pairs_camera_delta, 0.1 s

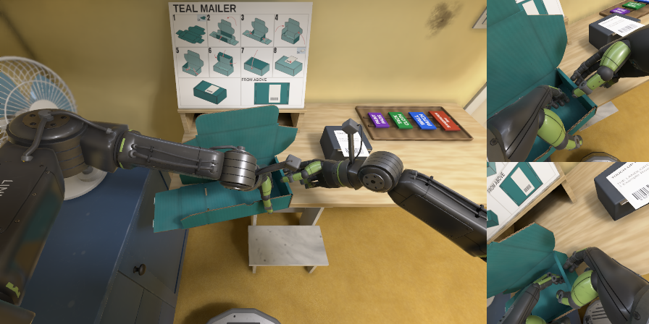R 118 37 594, -91 27 33, 28 -19 94, 45, tips 15 17 124, 24 77 125, 7 76 126, -10 41 66, -22 39 60. L 70 94 598, 32 75 58, -5 62 -78, 73, tips 15 -3 124, 21 -91 126, 4 -91 125, -12 -92 121, -28 -93 108. Base. Head 0 49. Camera 1409, 0 -66 -75

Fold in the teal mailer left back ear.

R: position x=+0 y=+0 z=+0 grip=+1 thumb thumb_x=+0 thumb_y=+1 thumb_z=+0 index index_x=+0 index_y=-1 index_z=+1 middle middle_x=+0 middle_y=+0 middle_z=+0 ring ring_x=+0 ring_y=+0 ring_z=+0 little little_x=+0 little_y=+0 little_z=+0 | L: position x=+0 y=+0 z=+0 rotation rx=-0.1 ry=+0.3 rz=-0.3 thumb thumb_x=+0 thumb_y=+0 thumb_z=+0 index index_x=+0 index_y=+0 index_z=+0 middle middle_x=+0 middle_y=+0 middle_z=+0 ring ring_x=+0 ring_y=+0 ring_z=+0 little little_x=+0 little_y=+0 little_z=+0 | base forward=+0 left=+0 turn_left=+0.0
